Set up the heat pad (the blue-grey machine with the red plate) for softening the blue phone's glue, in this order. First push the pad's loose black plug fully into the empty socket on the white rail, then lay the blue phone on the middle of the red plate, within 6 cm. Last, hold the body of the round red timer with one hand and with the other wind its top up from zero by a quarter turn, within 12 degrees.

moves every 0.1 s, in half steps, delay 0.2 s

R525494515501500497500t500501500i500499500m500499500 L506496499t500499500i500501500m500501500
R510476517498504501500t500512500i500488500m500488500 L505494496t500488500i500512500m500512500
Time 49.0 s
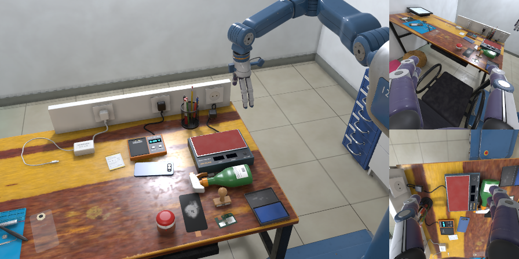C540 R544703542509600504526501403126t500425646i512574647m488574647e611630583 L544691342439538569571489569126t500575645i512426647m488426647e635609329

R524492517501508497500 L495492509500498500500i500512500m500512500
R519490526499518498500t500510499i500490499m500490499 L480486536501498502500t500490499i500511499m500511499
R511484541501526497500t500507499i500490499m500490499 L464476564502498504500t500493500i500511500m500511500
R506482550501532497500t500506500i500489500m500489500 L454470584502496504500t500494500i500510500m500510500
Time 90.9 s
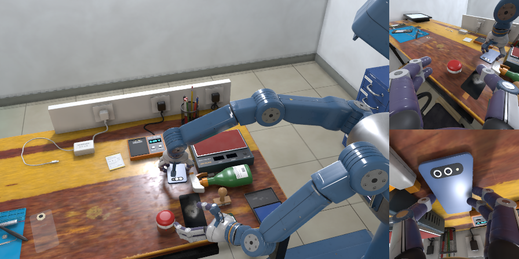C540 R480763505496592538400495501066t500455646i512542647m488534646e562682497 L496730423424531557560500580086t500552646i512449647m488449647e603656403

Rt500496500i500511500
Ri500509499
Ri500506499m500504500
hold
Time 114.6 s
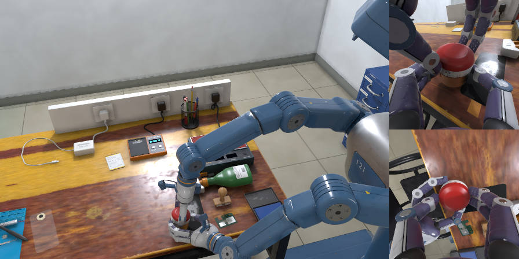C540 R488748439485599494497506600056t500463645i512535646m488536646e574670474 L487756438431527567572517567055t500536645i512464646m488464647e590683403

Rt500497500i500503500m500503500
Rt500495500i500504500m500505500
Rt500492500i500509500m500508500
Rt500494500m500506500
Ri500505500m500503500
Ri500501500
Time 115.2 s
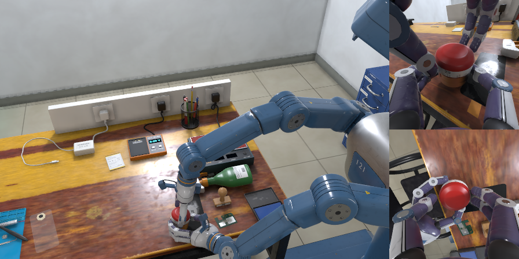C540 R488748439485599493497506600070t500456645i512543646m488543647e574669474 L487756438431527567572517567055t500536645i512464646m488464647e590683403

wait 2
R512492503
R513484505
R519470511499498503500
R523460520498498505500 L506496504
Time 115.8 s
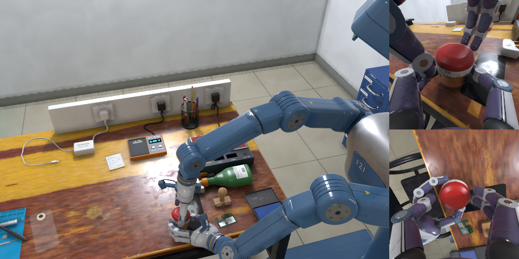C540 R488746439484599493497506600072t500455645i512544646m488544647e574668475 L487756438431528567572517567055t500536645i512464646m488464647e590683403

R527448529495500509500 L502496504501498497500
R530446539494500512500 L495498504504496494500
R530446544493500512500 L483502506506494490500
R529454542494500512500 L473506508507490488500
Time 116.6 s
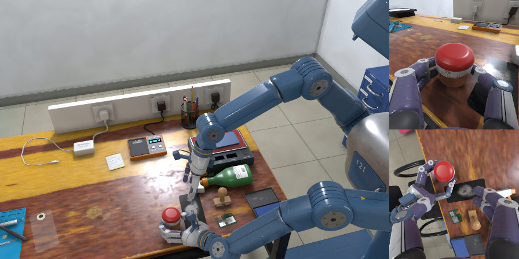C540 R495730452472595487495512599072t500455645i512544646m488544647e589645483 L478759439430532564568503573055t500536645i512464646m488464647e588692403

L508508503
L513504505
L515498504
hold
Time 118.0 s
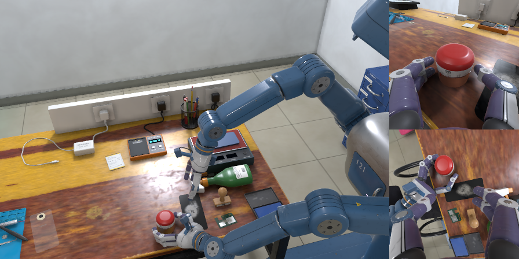C540 R496729452472595487496512599072t500455645i512544646m488544647e589644483 L476762439429532563566500575081t500550646i512452647m488452647e588696403

hold
L516494501t500502500i500497500m500498500
L521492497
L528486489i500498500
L537478480
L545466470
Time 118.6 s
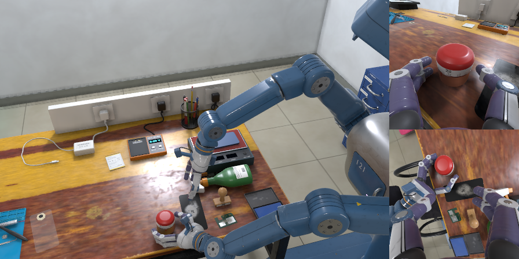C540 R496729452472595487496512599072t500455645i512544646m488544647e589644483 L477761438429532563566500575085t500552646i512449647m488450647e588693402

L553458462
L555452456
L553446453
L543452460
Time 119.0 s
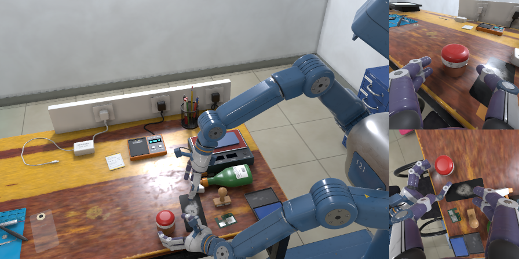C540 R496729452472595487496512599072t500455645i512544646m488544647e589644483 L485755430429532562566500575085t500552646i512449647m488450647e591679400

L531464472
L522480485
L512490497500500500500
hold
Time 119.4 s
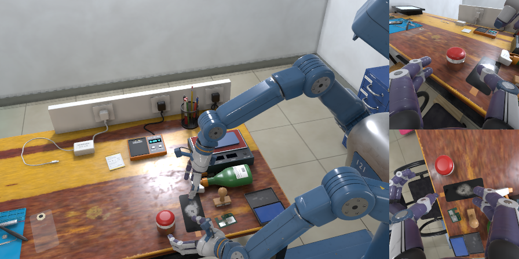C540 R496729452472595487496512599072t500455645i512544646m488544647e589644483 L492746422429532562566500575086t500552646i512449647m488450647e595669397

L506498504
hold
hold
hold
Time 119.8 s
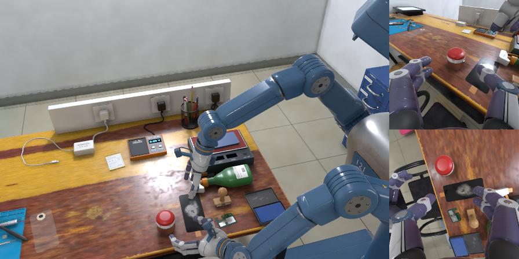C540 R496729452472595487496512599072t500455645i512544646m488544647e589644483 L492746422429532562566500575086t500552646i512449647m488450647e595669397

hold
hold
hold
hold
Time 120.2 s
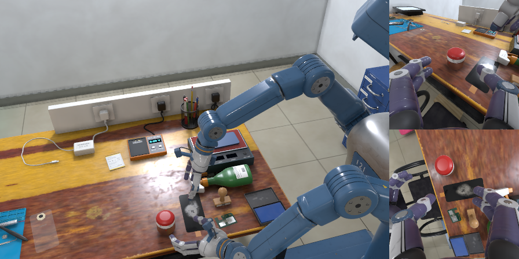C540 R496729452472595487496512599072t500455645i512544646m488544647e589644483 L492746422429532562566500575086t500552646i512449647m488450647e595669397

hold
hold
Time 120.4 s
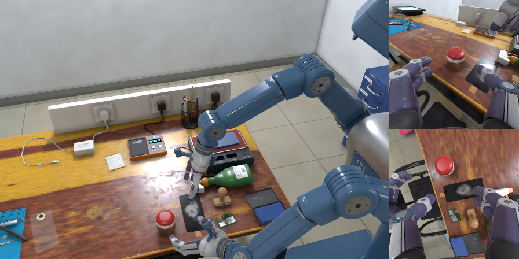C540 R496729452472595487496512599072t500455645i512544646m488544647e589644483 L492746422429532562566500575086t500552646i512449647m488450647e595669397

hold
hold
hold
hold
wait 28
done
